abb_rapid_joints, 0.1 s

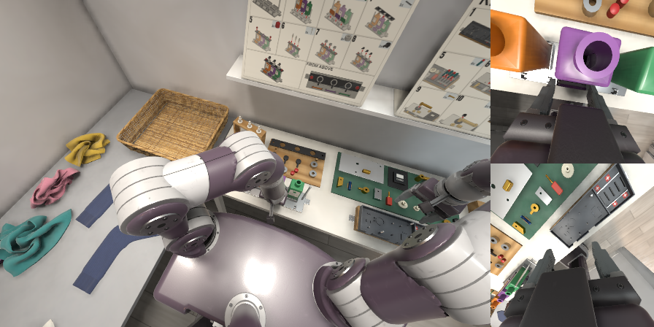R joints 33 24 12 108 1 36 -2, 376 -395 216, 1 1 -100, -53 -85 -1, 74. L joints -40 -3 91 77 95 -11 -56, 322 26 50, 30 0 -95, 1 -100 0, 63. Torso joints 764. Base. Camera 5 23 824, 47 19 -86, 36 -93 0
T_ROB_R: MoveAbsJ [33.3,24.4,12.2,107.5,0.7,35.7,-1.5], vmax, fine, tool0;
T_ROB_R: g_MoveTo 73.7;
T_ROB_L: MoveAbsJ [-39.8,-2.9,91.0,77.5,94.6,-11.0,-55.6], vmax, fine, tool0;
T_ROB_L: g_MoveTo 62.7;
Set_torso [764.3];
Set_base [0.0,0.0,0.0];

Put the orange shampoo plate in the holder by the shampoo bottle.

T_ROB_R: MoveAbsJ [33.3,23.2,14.9,105.9,0.7,35.9,-1.6], vmax, fine, tool0;
T_ROB_L: MoveAbsJ [-39.7,-3.0,76.6,92.3,93.6,-11.0,-54.6], vmax, fine, tool0;
Set_torso [765.2];
Set_base [0.1,0.2,0.0];
